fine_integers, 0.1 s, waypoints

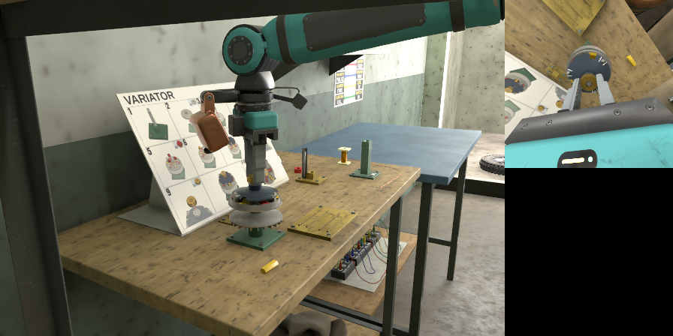R 574 -173 131, 0 0 -100, -50 87 0, 28. Camera 455 563 344, 16 -95 -26, -99 -16 -2
57389,-17274,13068,8098,-30333,16,2810

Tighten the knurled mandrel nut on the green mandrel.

57427,-17271,13070,-4465,-31061,-3,2328
